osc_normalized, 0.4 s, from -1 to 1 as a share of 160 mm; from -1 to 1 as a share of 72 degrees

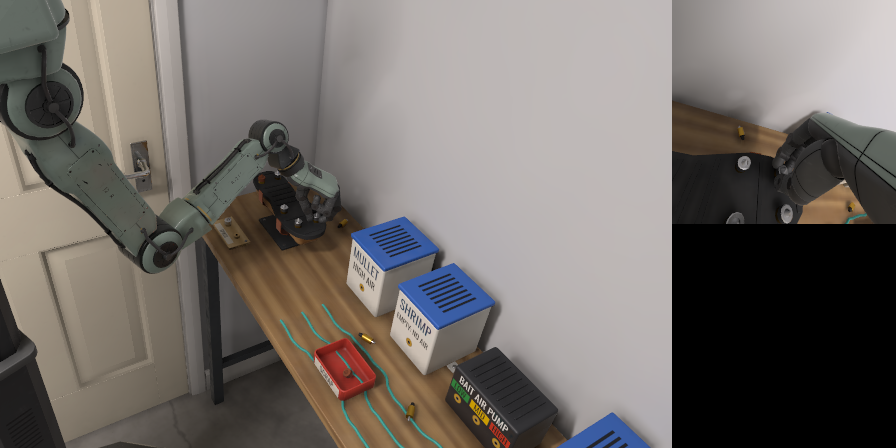R 658 -106 118, 0 1 -100, 67 -74 0, 7, tips 16 43 148, 31 67 149, 9 71 150, -14 52 68. Base. Camera -297 -788 1014, 66 43 -62, 60 -79 9

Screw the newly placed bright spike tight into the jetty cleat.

[0.004, 0.000, 0.001, -0.003, -0.003, -0.384, 1.00, 0.016, -0.001, -0.004, 0.000, 0.000, 0.000, -0.001, -0.004, -0.007, 0.000, 0.000, 0.000, 0.000, 0.000, 0.000]
